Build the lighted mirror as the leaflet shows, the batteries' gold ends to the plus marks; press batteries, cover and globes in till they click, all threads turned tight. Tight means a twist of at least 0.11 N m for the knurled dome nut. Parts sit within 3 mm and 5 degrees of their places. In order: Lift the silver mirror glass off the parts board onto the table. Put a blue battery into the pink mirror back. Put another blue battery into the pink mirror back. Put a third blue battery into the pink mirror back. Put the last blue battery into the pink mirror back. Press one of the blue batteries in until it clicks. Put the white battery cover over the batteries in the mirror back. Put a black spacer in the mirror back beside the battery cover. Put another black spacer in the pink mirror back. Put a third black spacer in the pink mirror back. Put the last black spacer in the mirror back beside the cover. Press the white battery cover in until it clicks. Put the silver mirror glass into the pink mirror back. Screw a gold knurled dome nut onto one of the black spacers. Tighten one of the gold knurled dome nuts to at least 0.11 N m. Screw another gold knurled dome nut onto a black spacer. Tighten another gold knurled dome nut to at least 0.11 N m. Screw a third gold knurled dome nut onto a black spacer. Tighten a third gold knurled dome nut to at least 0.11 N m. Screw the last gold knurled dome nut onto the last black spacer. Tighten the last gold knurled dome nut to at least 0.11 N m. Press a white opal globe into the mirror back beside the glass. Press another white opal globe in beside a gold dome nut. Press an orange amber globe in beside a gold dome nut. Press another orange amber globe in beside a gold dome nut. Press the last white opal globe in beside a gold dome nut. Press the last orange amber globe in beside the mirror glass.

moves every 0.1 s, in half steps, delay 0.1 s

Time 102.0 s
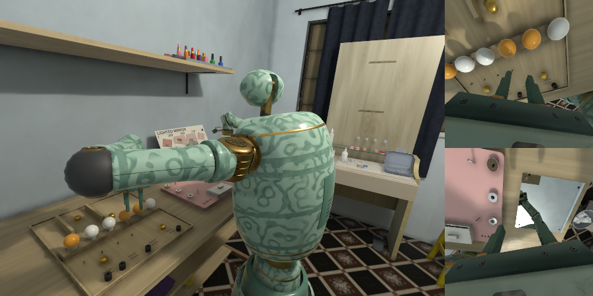C516 R509591546500600501525499597061e577559558 L424601408501600500590499543031e440538339

L405502404498460500500
L403500403498460500500
L405500404498460502500
L406500406498462502500
L411500411498468500500
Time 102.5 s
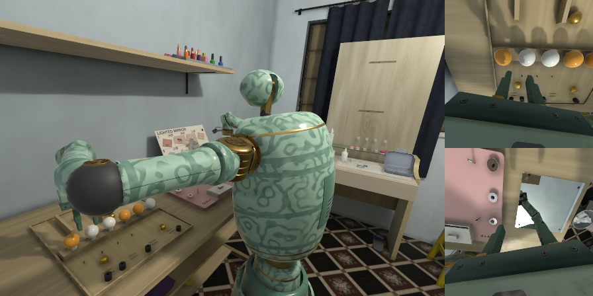C516 R509591546500600501525499597061e577559558 L399601383501600501569499572031e448541330

L416500416498474500500
L434500433498482502500
L452500451498490502500
L474500473
hold
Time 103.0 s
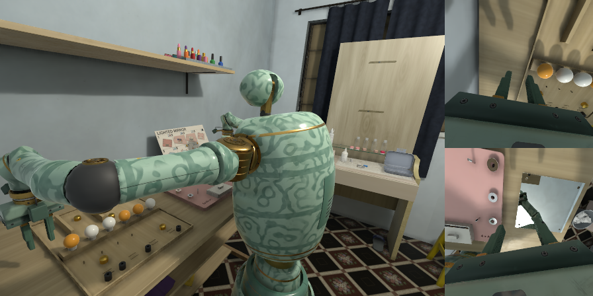C516 R509591546500600501525499597061e577559558 L382601366501600501555499583031e446541332

hold
hold
hold
B499495503
B499485508
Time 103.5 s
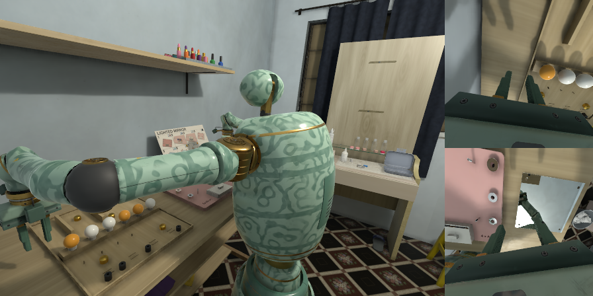C516 R509591546500600501525499597061e577559558 L381601366501600500555499583031e445541332

B498473515
B497463520
B496455525
L502498500 B496449529
B496445531
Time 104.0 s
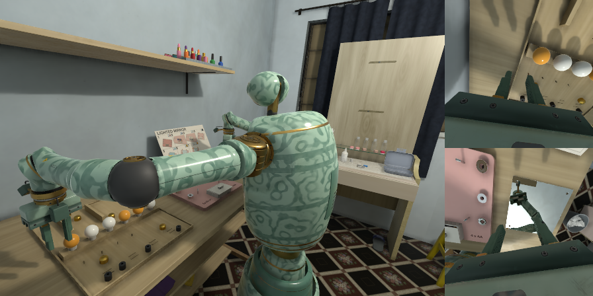C516 R511591555500600501519499598061e578559571 L394601367501600500551499586031e460541338

B495442532
B495441533
B496443532
B496447529
B496454525
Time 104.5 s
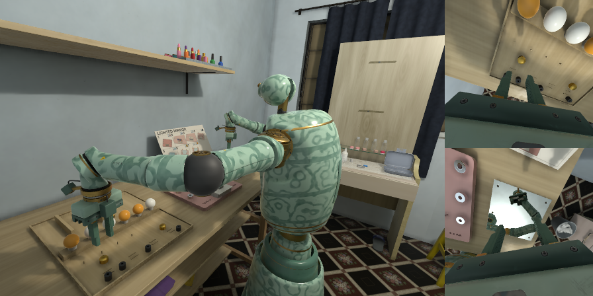C516 R514591574500600501506499600061e578559596 L422601373500600500539499592031e489541351

B497463521
B498471516
B498481510
B499492505
hold
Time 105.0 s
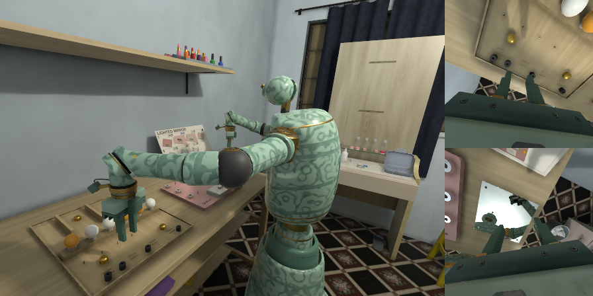C516 R515592584500600500501500600061e577559612 L435601377500600500533500594031e505541360

hold
hold
hold
hold
hold
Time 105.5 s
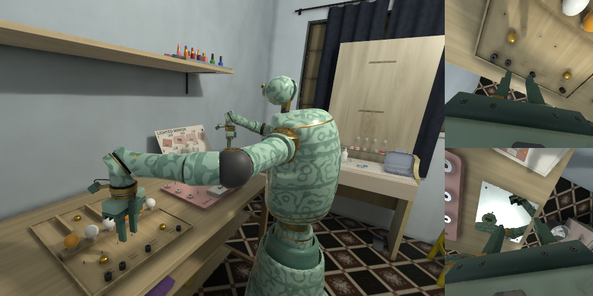C516 R515592584500600501500499600061e577559612 L435601377500600500533499594031e505541360

L492500481
L483498461
L474500440
L470502431500502500500
L475510442
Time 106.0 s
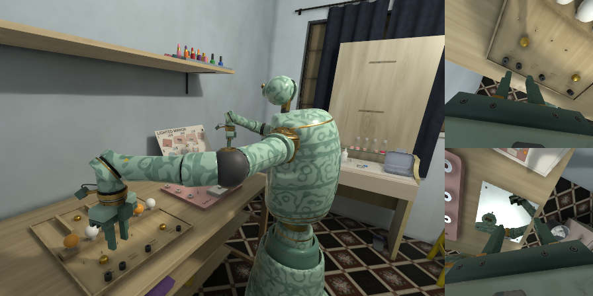C516 R514591584500600501500499600061e577559612 L431602367501600501533499594031e503541362

L484516463
L492512481
hold
hold
hold
